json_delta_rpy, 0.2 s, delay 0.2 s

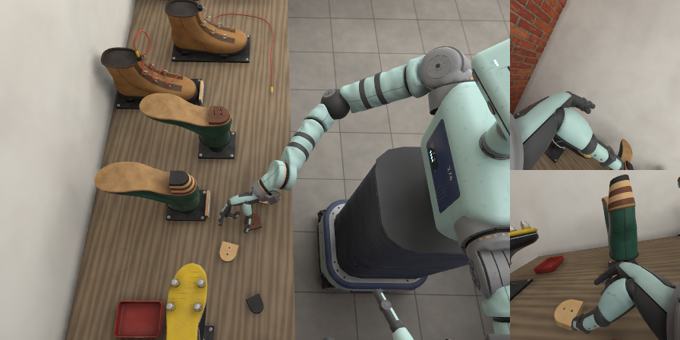R 605 86 60, 22 80 -56, 97 -26 0, 42, tips 13 2 105, 12 77 106, 5 37 62. L 398 332 509, 63 -75 -18, -76 -65 2, 81, tips 13 10 103, 18 -89 104, 3 -89 105. Camera 542 336 1052, 0 -39 -92, -100 -1 0

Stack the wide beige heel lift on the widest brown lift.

{"right": {"position": {"x": -0.1, "y": 0.0, "z": -0.5}, "grip": 0.53}}
